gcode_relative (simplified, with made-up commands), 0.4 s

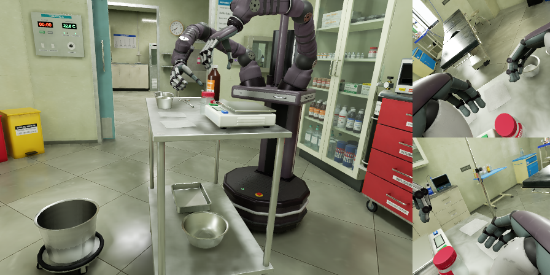R 774 -53 975, 6 83 -55, 100 -3 5, 86, tips 15 -9 140, 21 92 141, 4 92 140, -12 93 136, -27 96 121. L 784 83 1055, -1 1 -100, -83 56 1, 75, tips 15 3 139, 21 -87 140, 4 -87 141, -12 -88 136, -27 -91 121. Camera 1674 704 1074, -77 -57 -28, -61 79 4

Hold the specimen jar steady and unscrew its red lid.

T1 G91 G1 X10.4 Y13.4 Z-13.8 A4.4 B0.0 C-4.0 S86.1
T2 G91 G1 X15.7 Y-14.5 Z-27.2 A-0.2 B-0.3 C-2.9 S75.3
